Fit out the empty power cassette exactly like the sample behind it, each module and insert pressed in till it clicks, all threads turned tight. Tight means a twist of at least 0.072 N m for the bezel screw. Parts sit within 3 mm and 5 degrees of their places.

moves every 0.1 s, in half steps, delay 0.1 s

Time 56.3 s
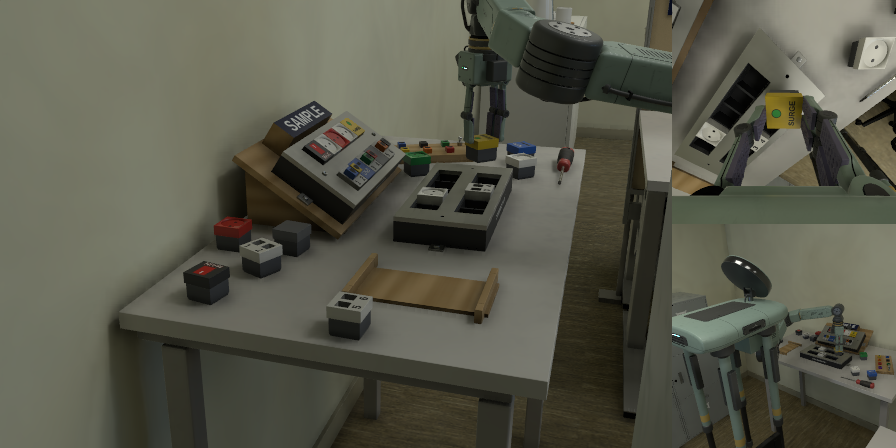C521 R563589596501600500595499530044e572543507

R451508501501574502500
R464510501501554502500
R477510500499534503500
R487510500498518501500
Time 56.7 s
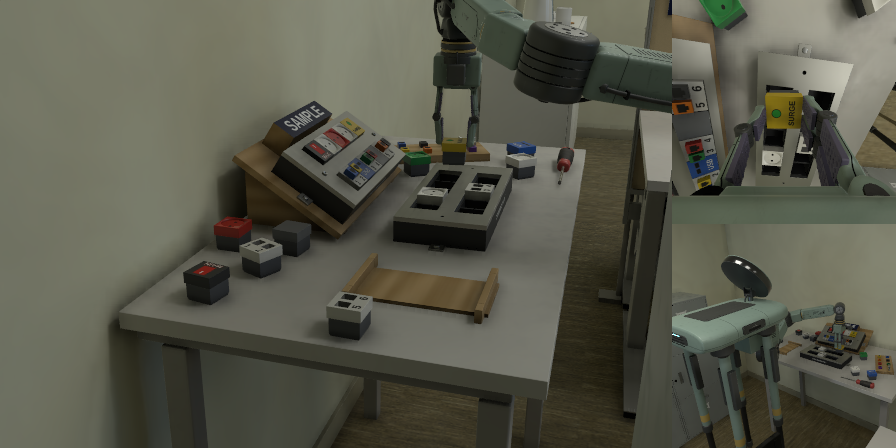C521 R551590596500600500597500475044e571544509

R496510501500508500500
R500508500
R499504498
R500502500
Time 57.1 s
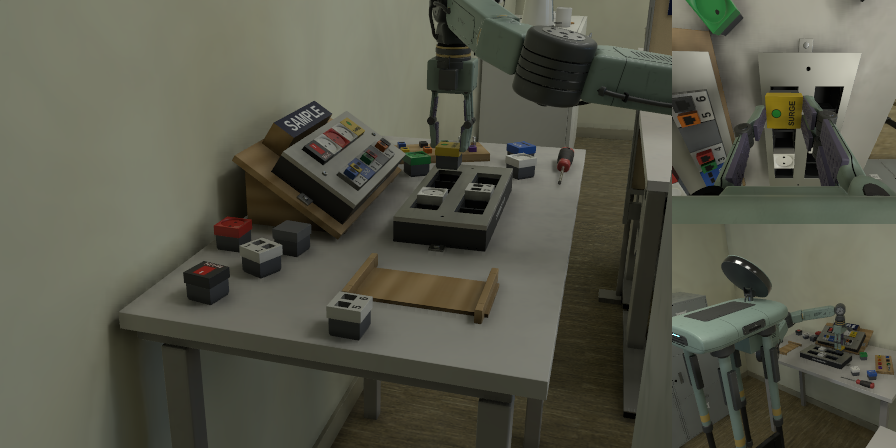C521 R550592596500600500594500467044e571545509

R500502500
hold
hold
hold
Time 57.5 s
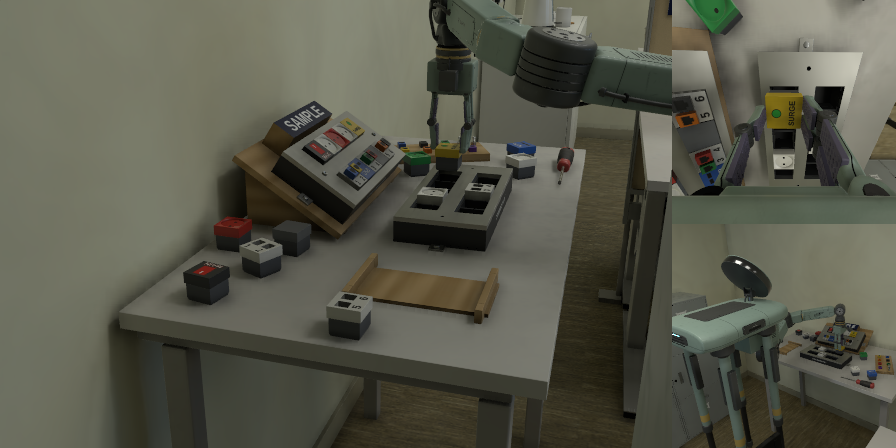C521 R550593596500600500594500467044e571546509

R500512500
R500524500
R499534498
R499538498
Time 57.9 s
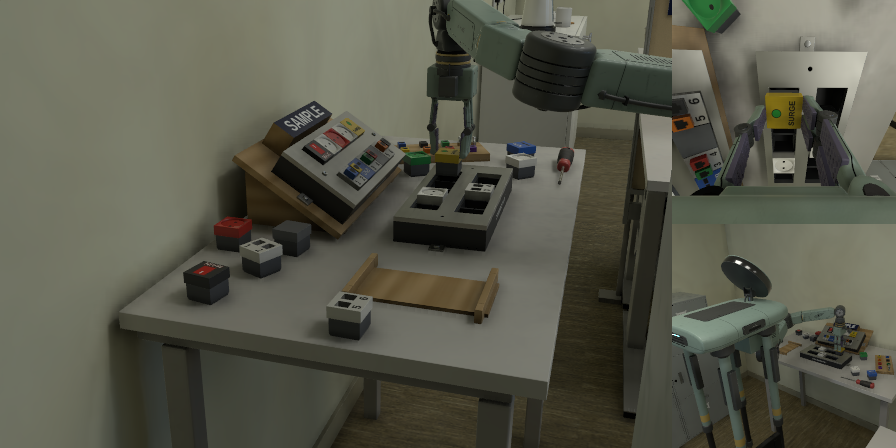C521 R550596596500600500594500467044e571547509

R500538500
R500536500
R500532500
R500526500
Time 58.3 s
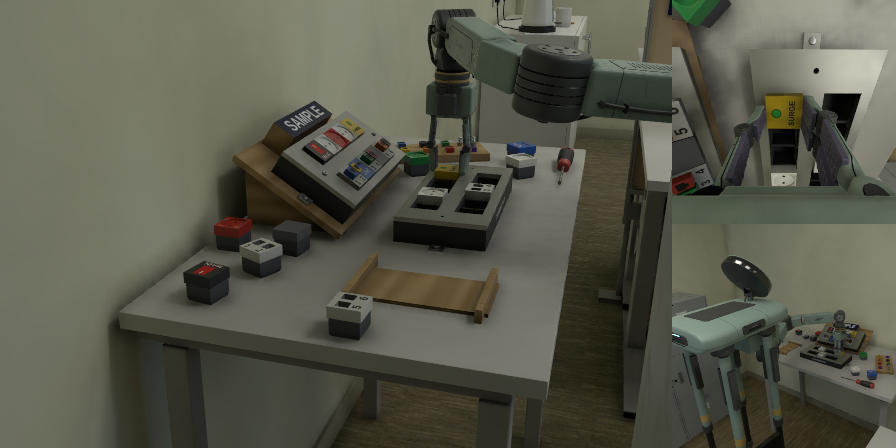C521 R550604596500600500594500467044e570551508

R500522500
hold
hold
R500508500
R500496500
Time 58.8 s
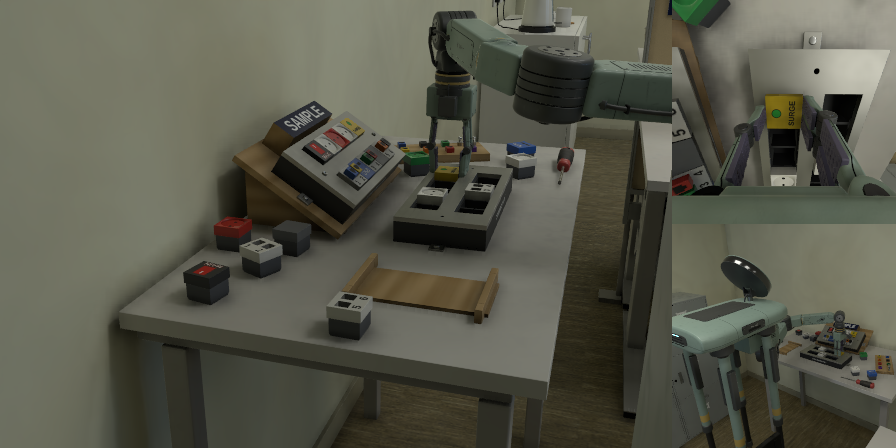C521 R550604596500600500594500467044e570551508

R500494500
hold
hold
R500496500500500500510
R500498500
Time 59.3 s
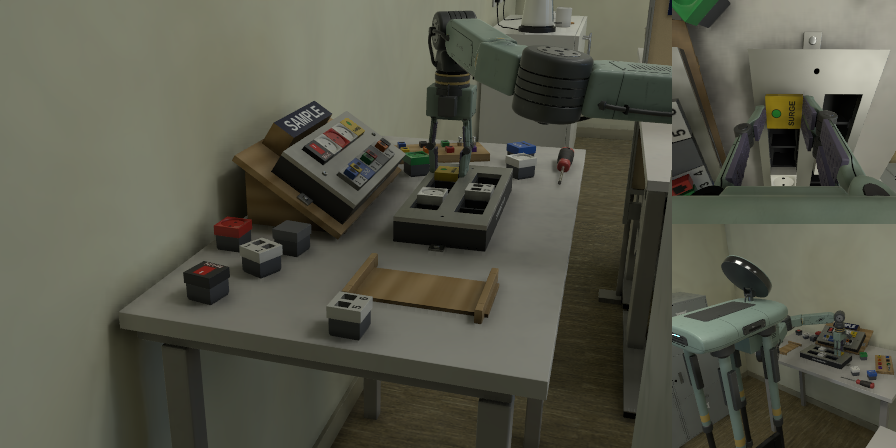C521 R550604596500600500594500467044e570551508

hold
R500502500
hold
hold
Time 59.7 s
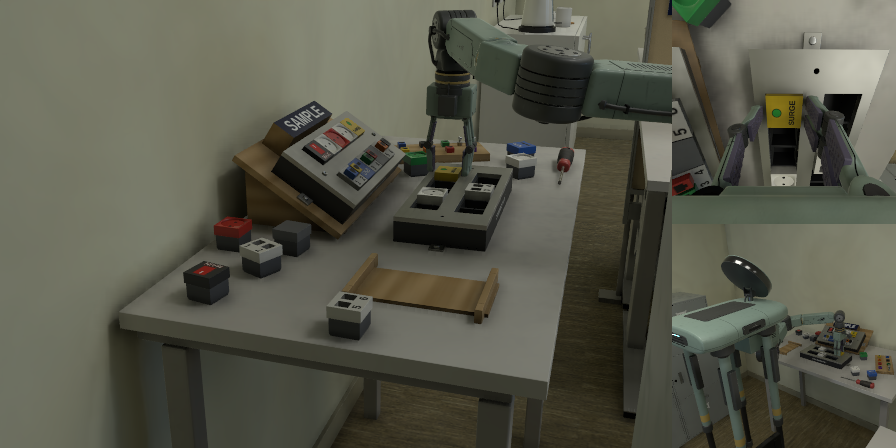C521 R550604596500600500594500467054e570551508

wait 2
R503486501500498500506
R509470507500494500500
R530464523500484500500
R553470540500472500500
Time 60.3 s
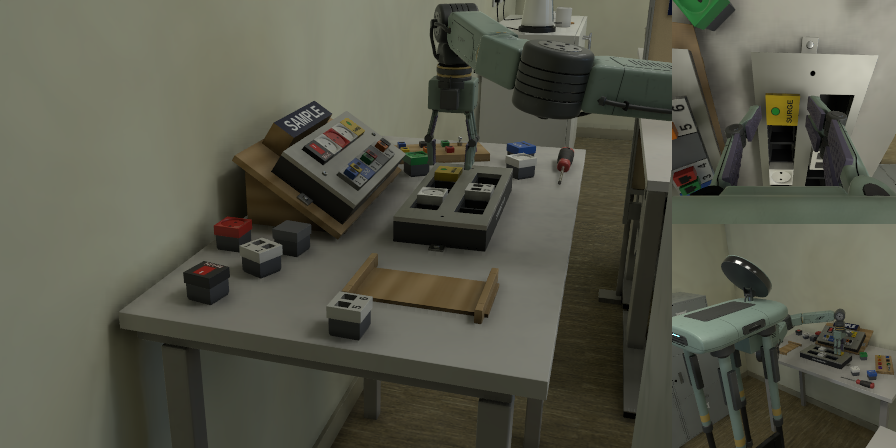C521 R551600597500600500595500470060e570549508

R579478558500460500500
R594482569500450500500
R603488575500446500500
R603494575499446498500
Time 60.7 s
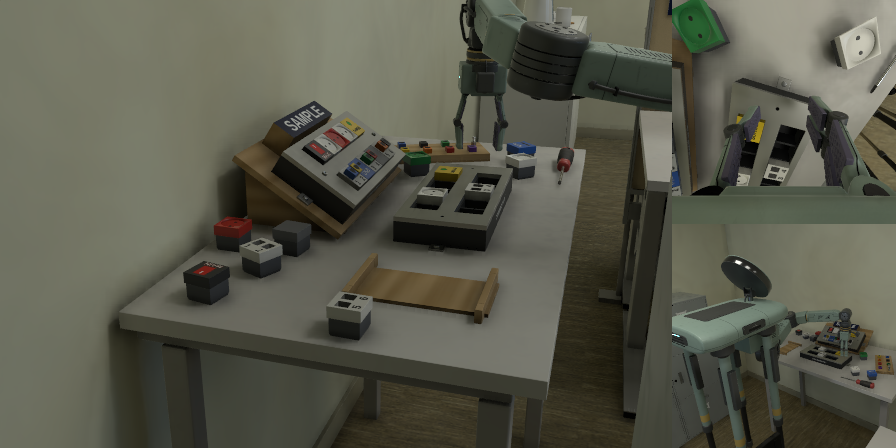C521 R568595609499600500600501501060e571545517

R595500571499450498500
R585506562500454500500e511494569
R564514546502466499500
R538518528502480499500
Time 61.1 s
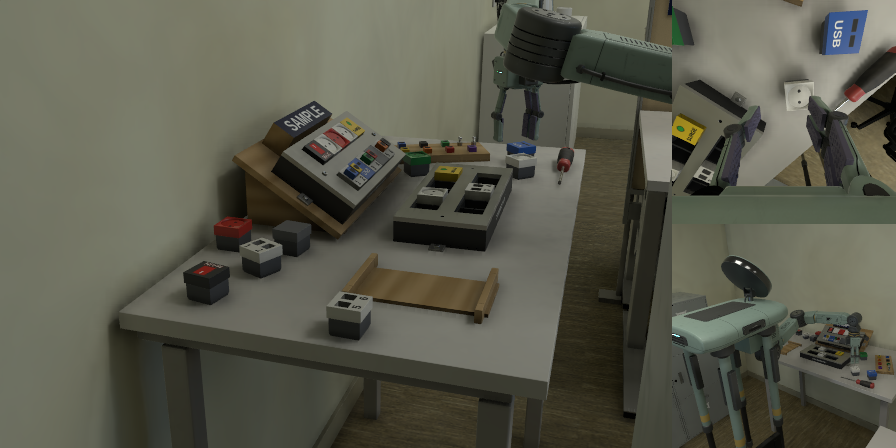C521 R588596624499600499594501535060e573541534

R518516513500490500500
R506512504500496500500
hold
R500504500
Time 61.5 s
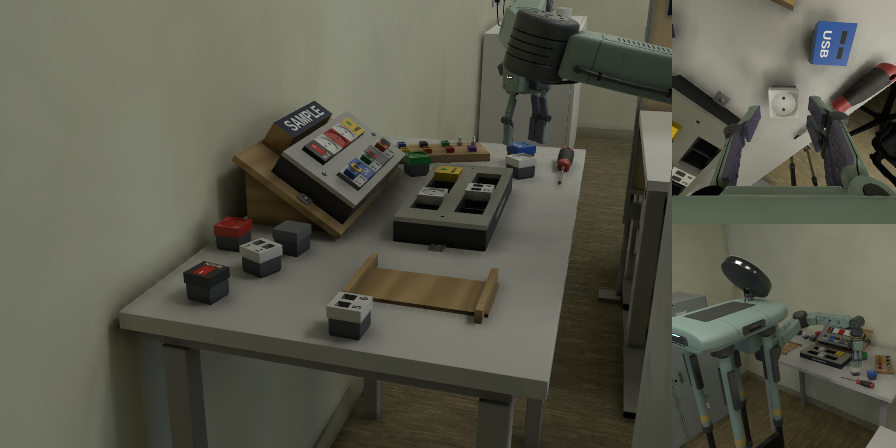C521 R591599626499600500591501542060e573542538

hold
hold
hold
R499518498
R499534498
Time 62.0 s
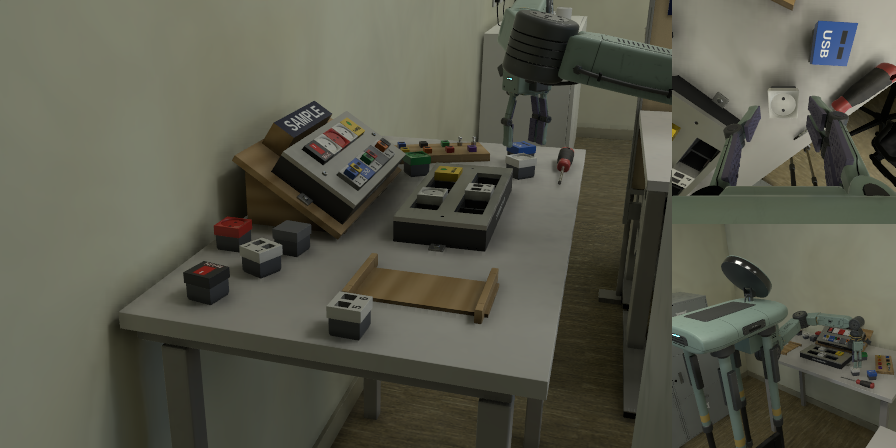C521 R591599626500600500591500541060e573542538

R499536498500498500500
R500528500500496500473
R500516500500498500500
R500506500500502500500
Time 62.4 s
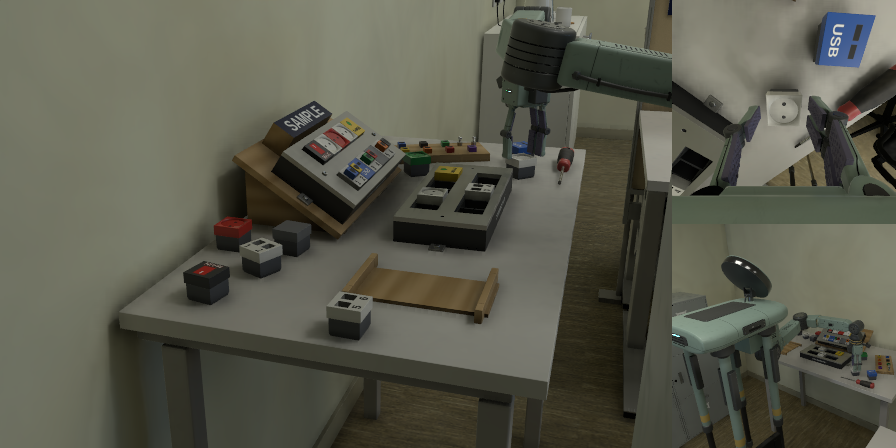C521 R591606626500600500590500543060e573545538

hold
hold
hold
hold
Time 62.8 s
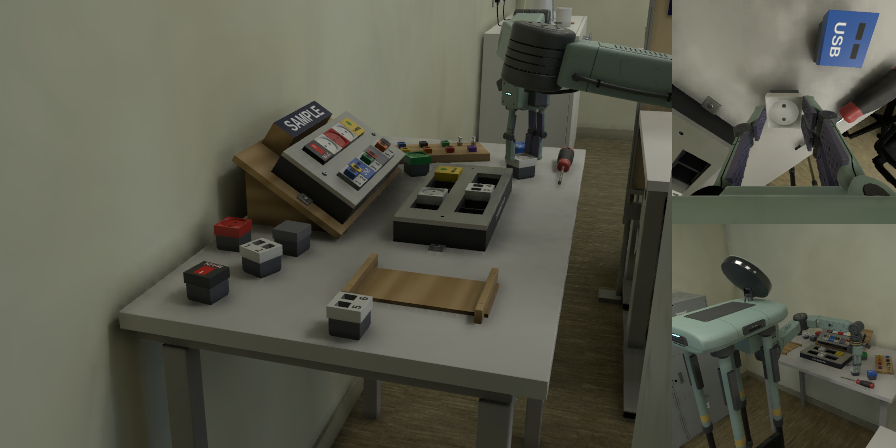C521 R591606626500600500591500542045e572546538

hold
R500476500
R497452499
R490446491500506500500
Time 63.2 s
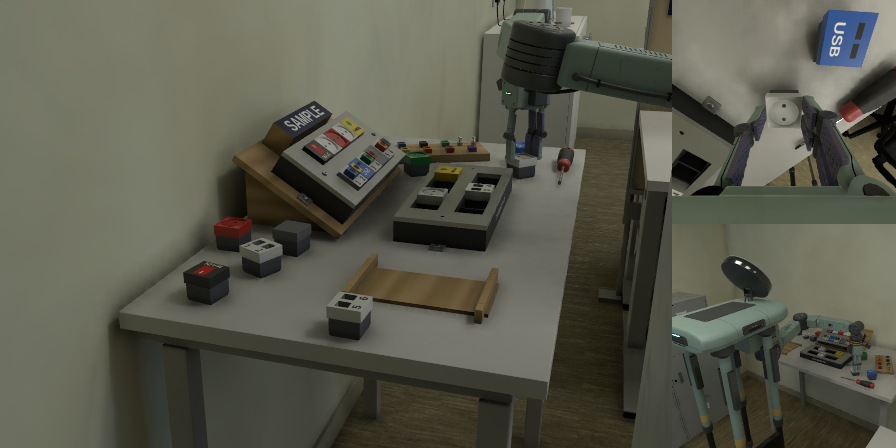C521 R591605626500600500591500542044e573545538

R476458477500512500500
R449464455500524500500
R424466432500536500500
R410470418499544498500
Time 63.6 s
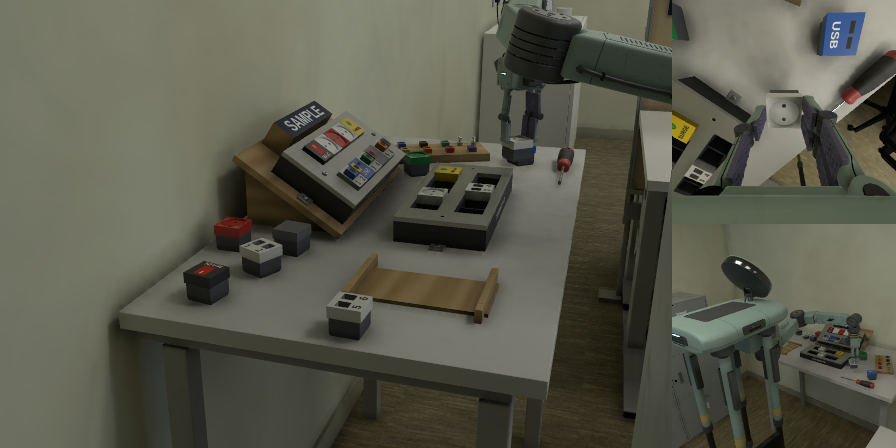C521 R585595621499600500594501533044e572541532

R403476412499546498500
R400482409500548500500
R403488412498548501500e501518427
R409494417498546501500
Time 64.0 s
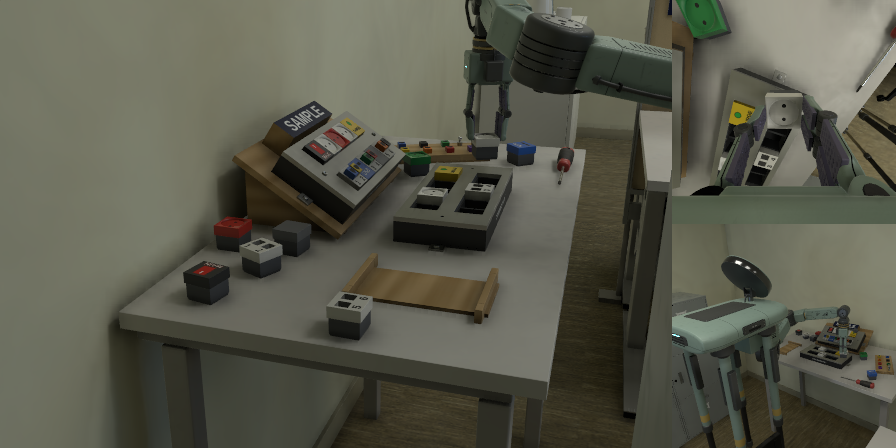C521 R565590603501600501600499500044e571542513

R416500425498540501500
R439508444501530502500
R461512465499520503500
R478514482498512501500
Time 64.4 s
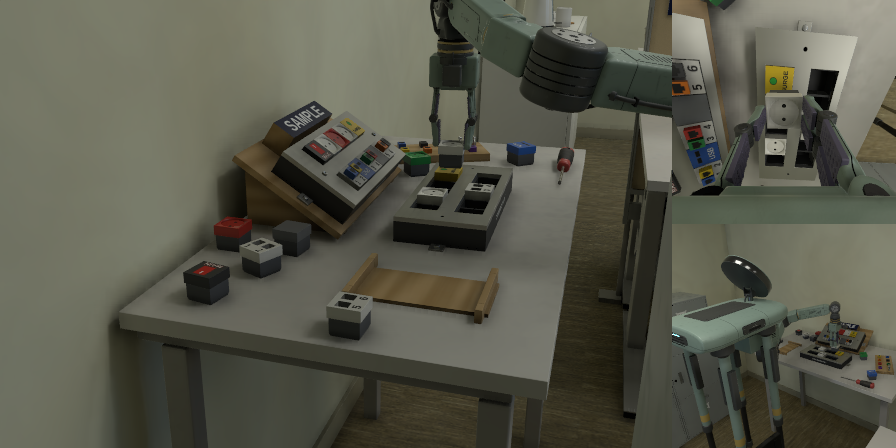C521 R548589587501600501596500472044e572546501

R491512493
R497510499
R500506500
hold
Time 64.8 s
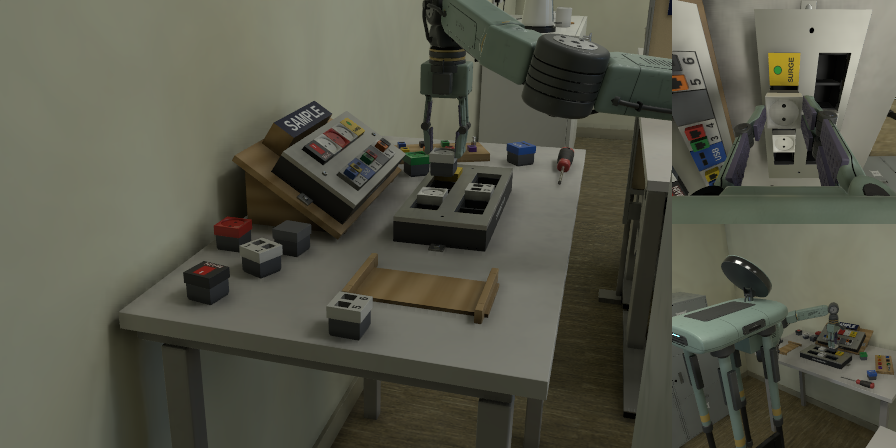C521 R546592585500600500594500467044e572547500

R500502500
hold
hold
hold
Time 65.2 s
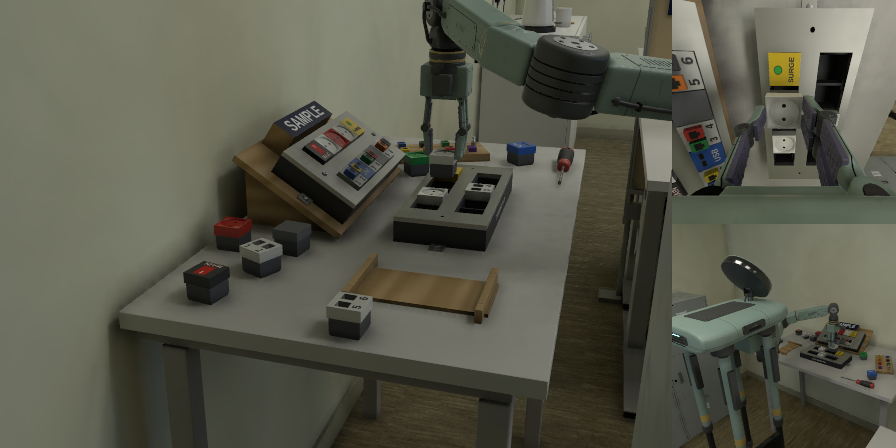C521 R545592585500600500594500467044e572547500

R503512501
R503526503
R501536502
R500538500
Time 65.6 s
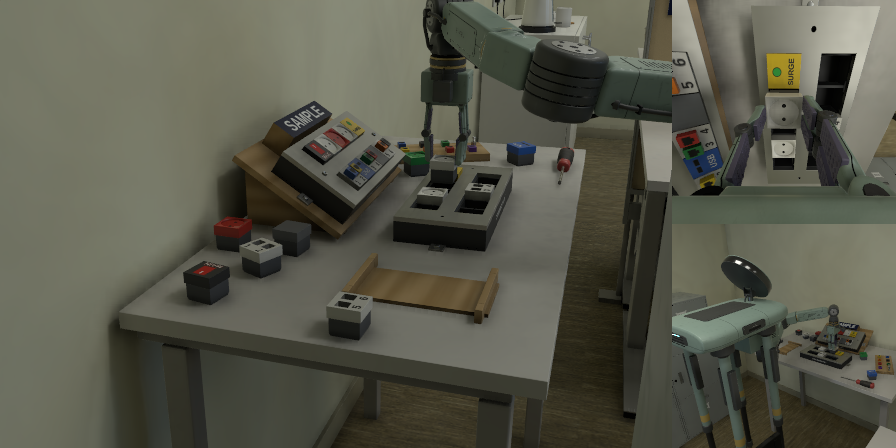C521 R546596585500600500594500467044e572549500

R500538500
R500538500
R500532500
R500526500
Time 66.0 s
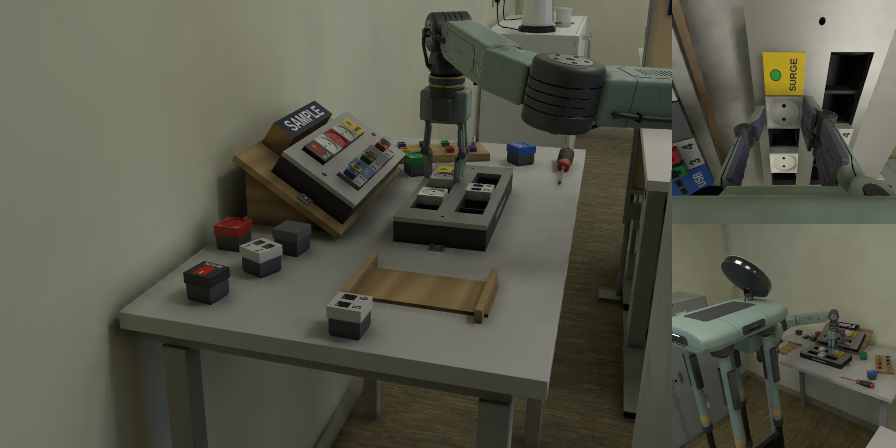C521 R546604585500600500594500467044e572553499

R500526500
hold
hold
R501508502
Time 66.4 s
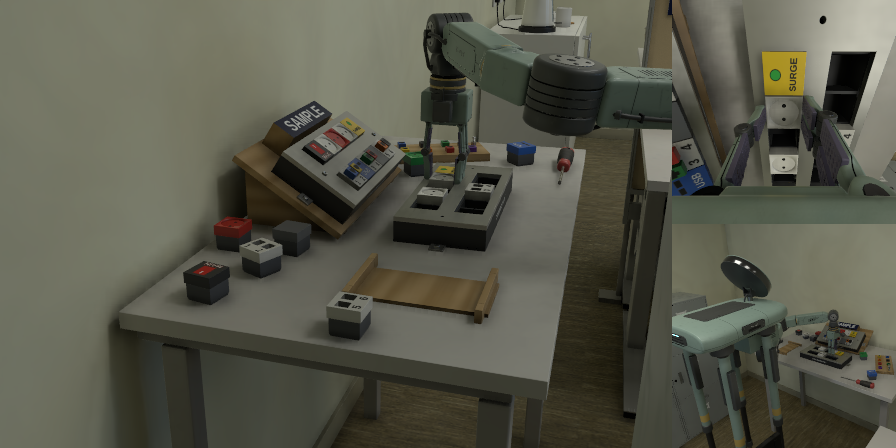C521 R546604585499600500594501467044e572553499

R501496502
R501492502
hold
hold
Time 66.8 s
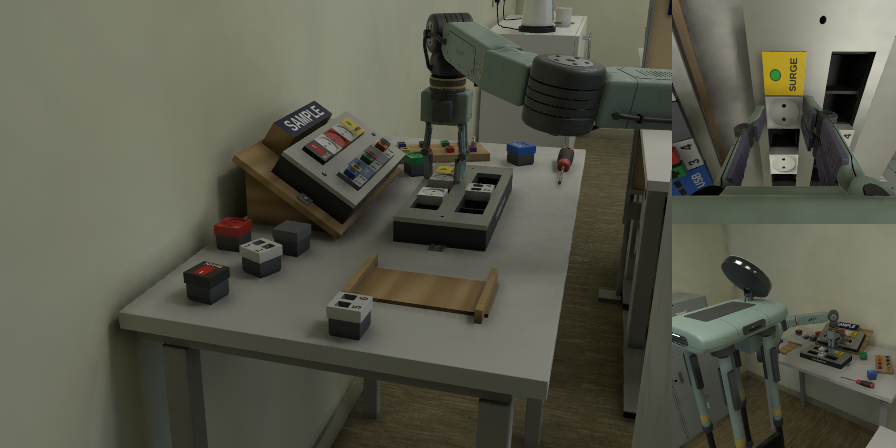C521 R546604585499600500594501467044e572553499

R501496502499500498510
R501498502
R500500500
R497502499500500500500
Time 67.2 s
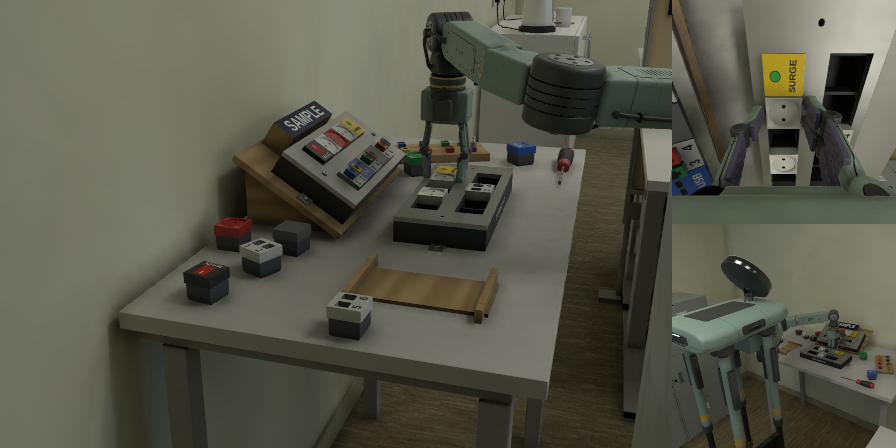C521 R546603585500600500594500467054e572553499

hold
R500500500
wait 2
R503484501500502500506
R505470507500506500500
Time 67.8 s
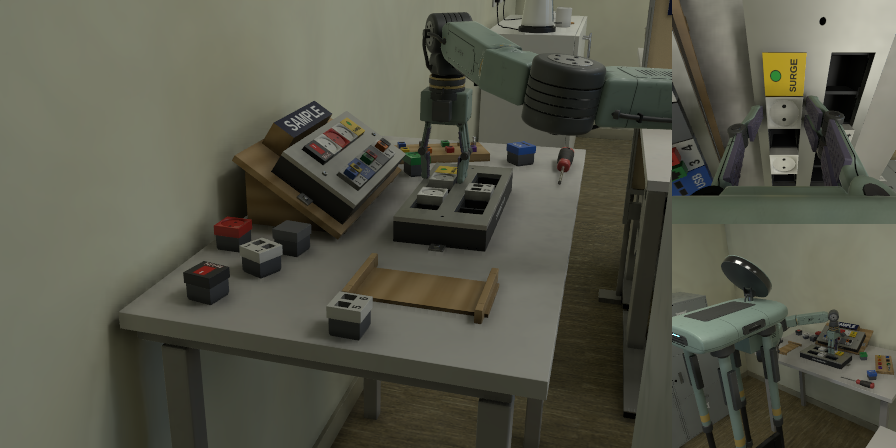C521 R546604585500600500594500467054e572553499

R517466522500524500500
R532472541500544500500
R550476565500568500500
R565478582500586500500
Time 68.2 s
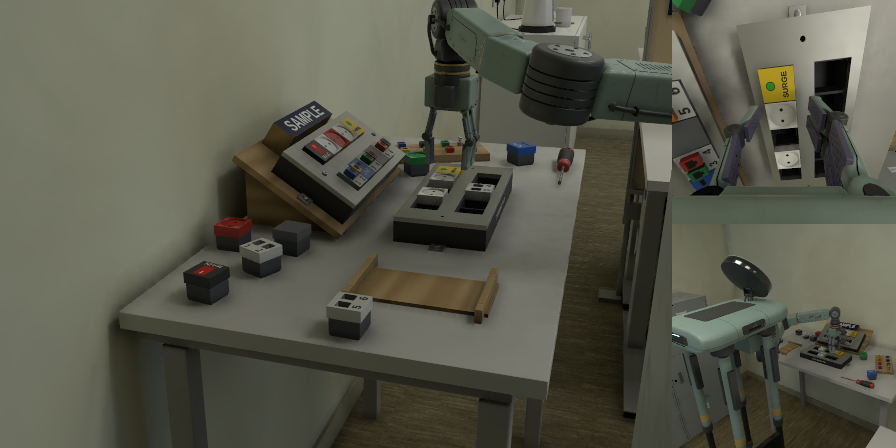C521 R549597589500600500587500451060e571550503

R570482591500596500500
R574486596500602500500e497502589
R577490597500604500500e504486590
R579494598500606500500e511474592
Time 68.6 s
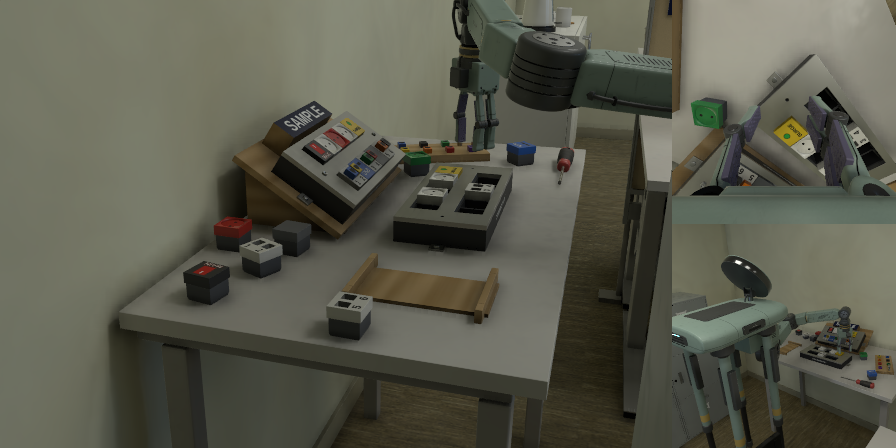C521 R564593608500600500537500407060e570548519

R577494597500604500500
R574498596500604500500
R575504598502606499500
R574508594502602499500
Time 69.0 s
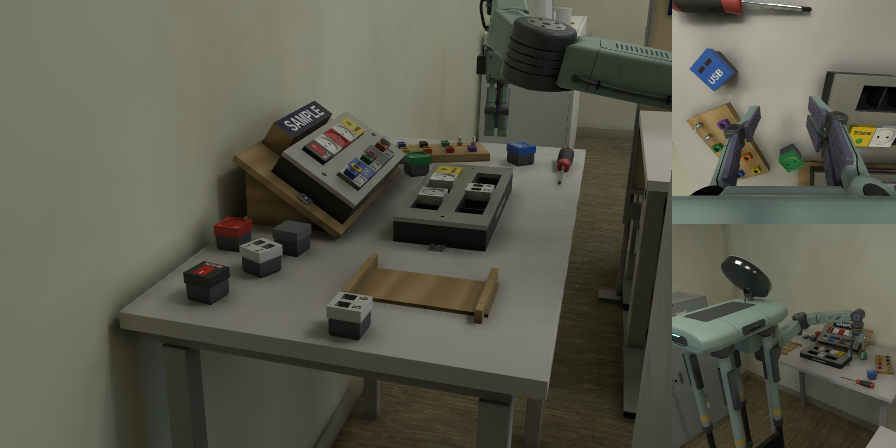C521 R580592629500600499462499407060e573545540

R564512581500588500500
R553516568500574500500
R537520548502552499500
R522522530502532499500
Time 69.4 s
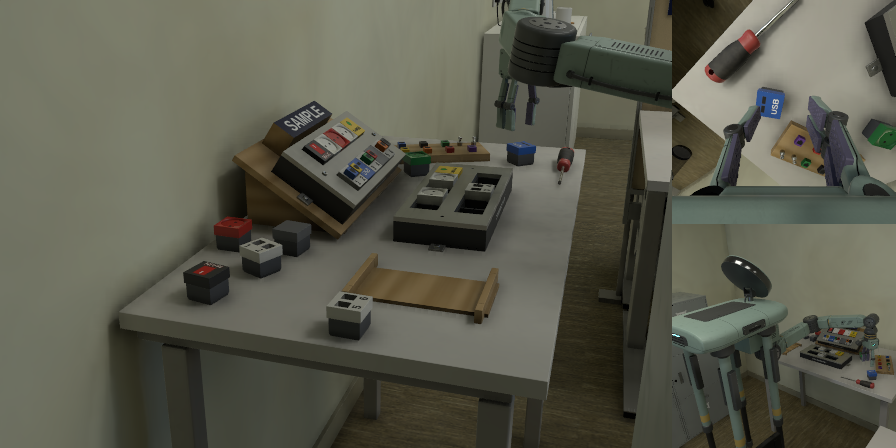C521 R594595646500600499413500450060e580547559

R509518512503514501500
R503514503
hold
hold
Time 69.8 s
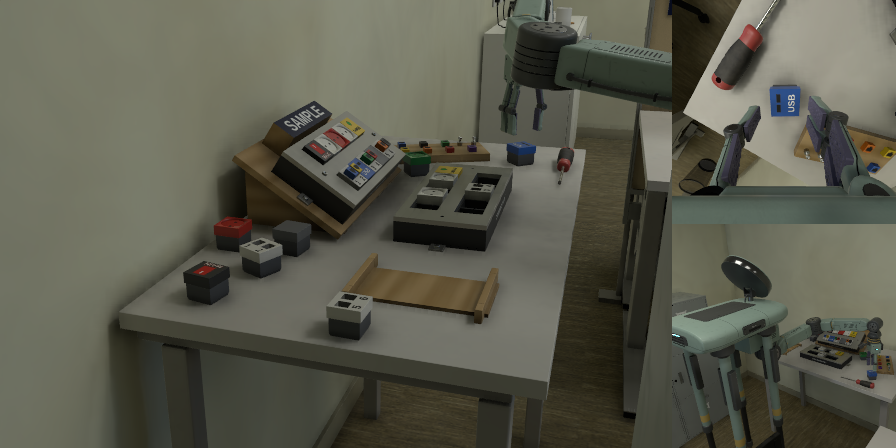C521 R597598650500600500407500464060e581549562

hold
R497518499
R497536499500498500500
R497540499
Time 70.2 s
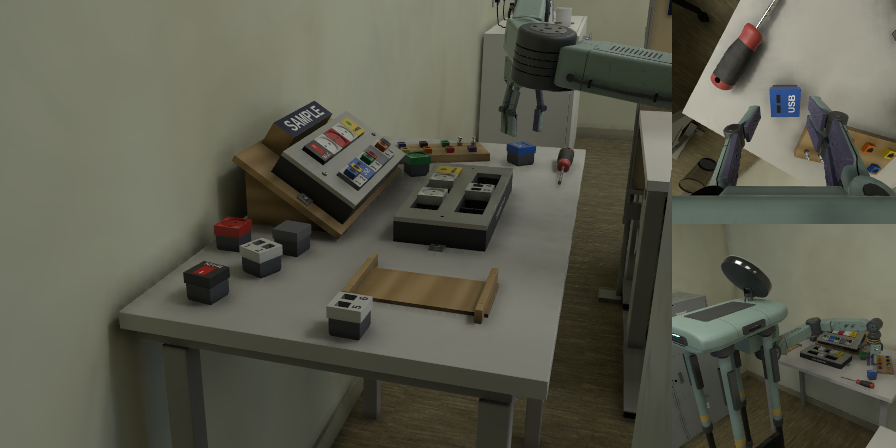C521 R597600650500600500407500464060e581550562

R499528498499498498473
R499516498
R500506500500500500500
hold
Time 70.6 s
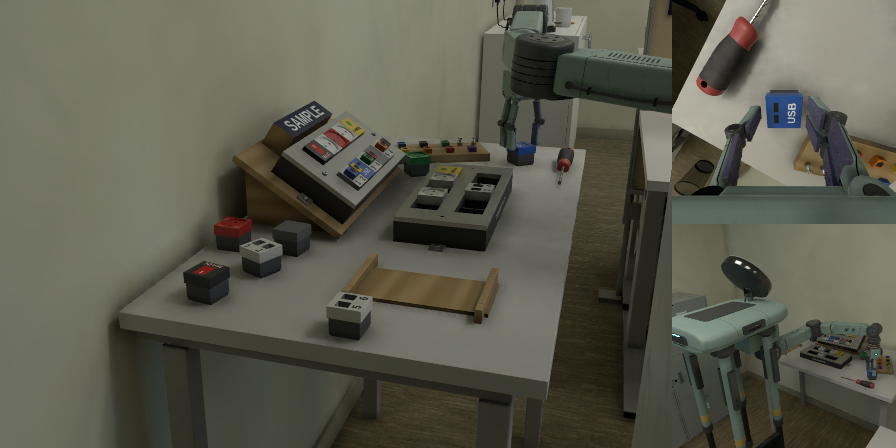C521 R597606650501600500407500463056e580553561

hold
hold
hold
hold
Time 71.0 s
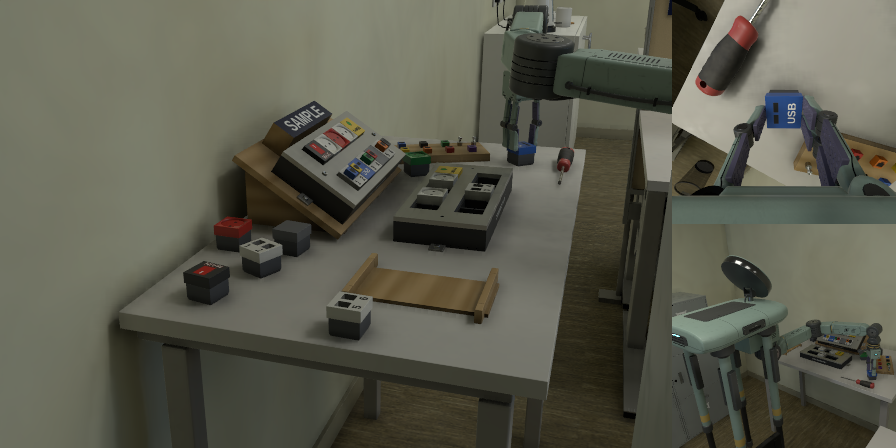C521 R597606650500600500407500463044e580553561

R500476500
R499454498
R497448491500494500500
R490456480500484500500
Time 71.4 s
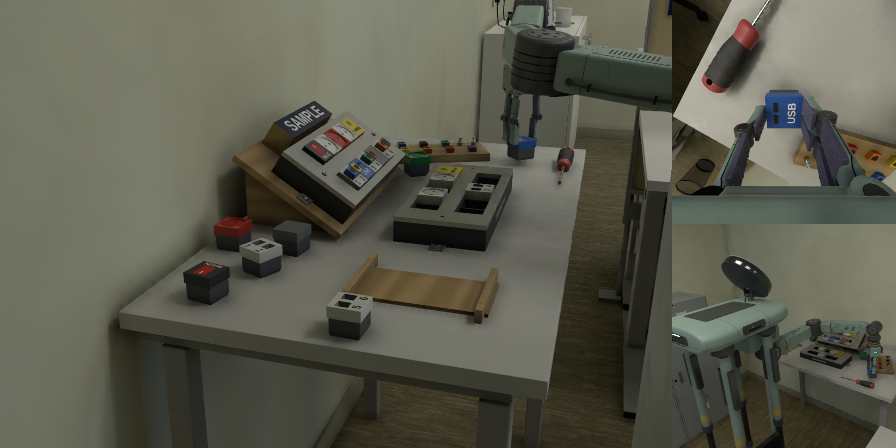C521 R597602650500600500407500463044e581551561

R479462455500466500500
R469468428500448500500
R459470407500430500500
R451472390499418498500
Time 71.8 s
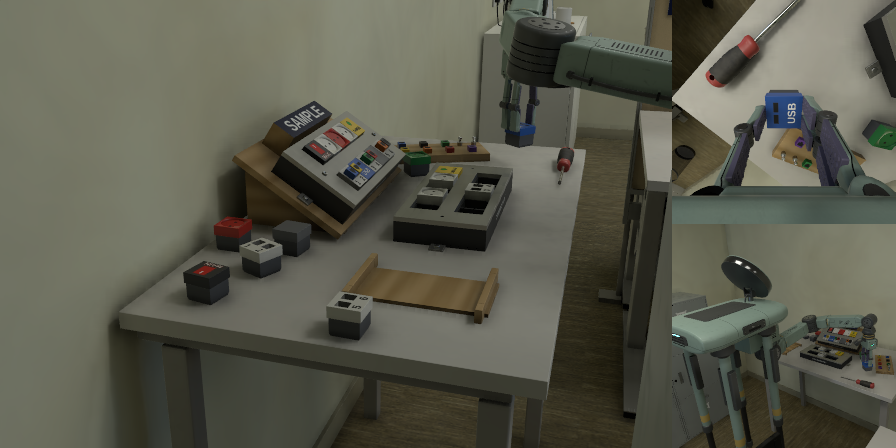C521 R593593641499600501418500442044e577546553

R449478387499416498500e474492390
R451482386497416499500e482492389
R451486386497416499500
R448486383497412499500
